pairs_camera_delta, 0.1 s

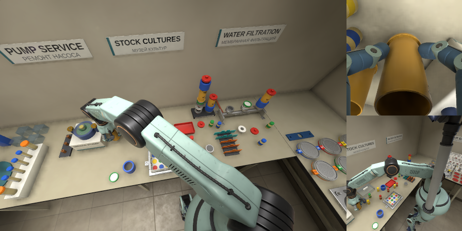R -358 118 777, -1 58 81, -99 8 -7, 39, tips 0 -28 147, 23 13 146, -24 14 146. Base. Head -9 54. Camera 769, 0 -58 -81

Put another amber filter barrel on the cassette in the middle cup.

position x=+34 y=-25 z=-26 rotation rx=+0.0 ry=+1.3 rz=+1.3 grip=-15 thumb thumb_x=+0 thumb_y=+8 thumb_z=-3 index index_x=-9 index_y=-5 index_z=-4 middle middle_x=+8 middle_y=-5 middle_z=-3 | base forward=+0 left=+0 turn_left=+0.0
